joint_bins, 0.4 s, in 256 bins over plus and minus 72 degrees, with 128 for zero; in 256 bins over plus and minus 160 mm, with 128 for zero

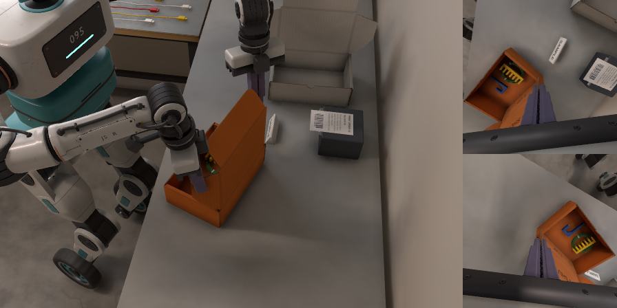R joints 106 30 -92 76 101 -89 9, 571 -150 180, 14 11 -98, -61 79 0, 2. L joints 107 26 -93 74 101 -89 10, 572 121 180, 14 -11 -98, 62 78 0, 2. Torso joints 340. Base. Camera 914 -643 1040, -30 55 -78, 88 48 0

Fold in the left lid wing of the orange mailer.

135 127 120 154 115 135 219 0 136 126 119 153 116 136 218 0 128 128 128 128
